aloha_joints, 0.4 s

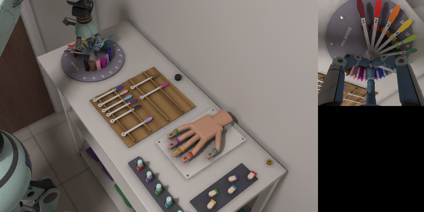R joints -31 44 85 -6 42 30, 481 302 861, 3 1 -100, 99 10 3, 10, tips 0 -13 133, 11 6 133, -11 6 133. Torso joints 281. Base. Camera 78 -766 1829, 37 52 -77, 82 -57 0
[-0.545, 0.773, 1.491, -0.112, 0.738, 0.520, 0.07, 0.000, -0.013, 0.133, 0.011, 0.006, 0.133, -0.011, 0.006, 0.133, 0.281, 0.000, 0.000, 0.000]

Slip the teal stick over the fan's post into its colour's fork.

[-0.543, 0.790, 1.490, -0.114, 0.721, 0.521, 0.00, 0.000, -0.011, 0.132, 0.005, 0.005, 0.130, -0.008, 0.003, 0.131, 0.281, 0.000, 0.000, 0.000]
